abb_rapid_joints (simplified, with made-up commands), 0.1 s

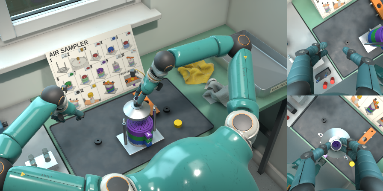R joints 122 68 -70 125 97 -74 133, 438 -54 225, 30 30 -91, 70 -71 0, 18, tips 0 -17 145, 12 18 147, -12 18 146. L joints 116 86 -76 117 -81 68 -66, 515 197 202, 35 -25 -90, -58 -81 0, 39, tips 0 29 146, 12 -27 147, -12 -27 147. Torso joints 414. Base. Camera -433 431 1222, 62 -36 -70, -52 -85 -1
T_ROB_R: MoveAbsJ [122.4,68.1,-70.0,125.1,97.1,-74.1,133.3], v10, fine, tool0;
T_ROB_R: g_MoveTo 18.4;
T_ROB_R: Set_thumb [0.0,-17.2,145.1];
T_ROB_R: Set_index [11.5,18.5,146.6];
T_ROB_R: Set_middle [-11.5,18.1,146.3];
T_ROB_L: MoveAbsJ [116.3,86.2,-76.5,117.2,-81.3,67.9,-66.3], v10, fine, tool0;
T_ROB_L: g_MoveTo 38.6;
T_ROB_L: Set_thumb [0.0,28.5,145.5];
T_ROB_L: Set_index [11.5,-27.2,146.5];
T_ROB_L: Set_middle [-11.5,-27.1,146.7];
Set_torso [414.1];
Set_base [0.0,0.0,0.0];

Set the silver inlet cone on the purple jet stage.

T_ROB_R: MoveAbsJ [119.9,68.2,-71.1,129.7,93.4,-72.2,137.2], v300, fine, tool0;
T_ROB_R: g_MoveTo 3.4;
T_ROB_R: Set_thumb [0.0,5.5,134.2];
T_ROB_R: Set_index [11.5,0.5,139.6];
T_ROB_R: Set_middle [-11.5,0.3,139.4];
T_ROB_L: MoveAbsJ [116.3,86.3,-76.4,117.3,-81.3,68.0,-66.3], v10, fine, tool0;
T_ROB_L: g_MoveTo 38.4;
T_ROB_L: Set_thumb [0.0,28.4,145.6];
T_ROB_L: Set_index [11.5,-27.5,146.8];
T_ROB_L: Set_middle [-11.5,-27.5,146.8];
